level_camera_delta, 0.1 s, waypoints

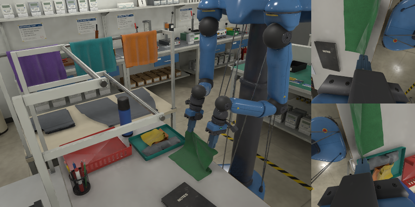R 160 704 1065, -20 97 -12, -83 -23 -50, 2. L 246 703 916, -20 97 -12, 84 23 50, 2. Base. Camera 834, -2 45 89, 100 5 0

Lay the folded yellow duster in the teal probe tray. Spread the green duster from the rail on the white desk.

R511505508500500501498 L511505506499499501498 B500500500
